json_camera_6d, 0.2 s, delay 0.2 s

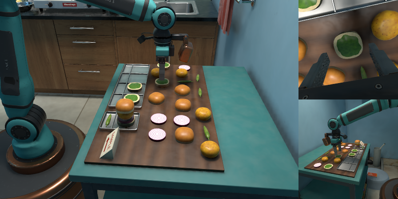R 52 -109 989, 1 84 54, 6 -54 84, 71. Base. Camera 518, -1 -84 -55
{"arm": {"position": [0.052, -0.109, 0.989], "rotation": [-0.998, -0.025, 0.055, 0.060, -0.544, 0.837], "gripper": 0.071}, "base": [0.000, 0.000, 0.000]}

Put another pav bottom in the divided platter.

{"arm": {"position": [0.054, -0.103, 0.995], "rotation": [-0.998, -0.022, 0.057, 0.060, -0.546, 0.836], "gripper": 0.071}, "base": [0.000, 0.000, 0.000]}
